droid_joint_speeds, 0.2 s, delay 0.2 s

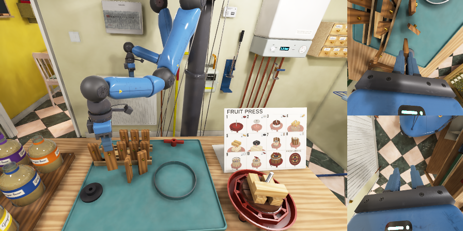R joints 14 -22 133 0 -111 -14, 285 -267 183, 0 0 -100, 0 100 0, 30. L joints 30 28 78 0 -106 -35, 526 477 201, 0 0 -100, 9 100 0, 11. Torso joints 813. Base. Camera 507 968 617, -37 -76 -53, -91 41 5

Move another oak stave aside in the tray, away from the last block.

[0.01, -0.01, 0.01, 0.00, 0.00, -0.01, 0.68, 0.31, -0.15, 0.05, 0.03, 0.09, 0.14, 1.00, 0.000, 0.000, 0.000, 0.00]
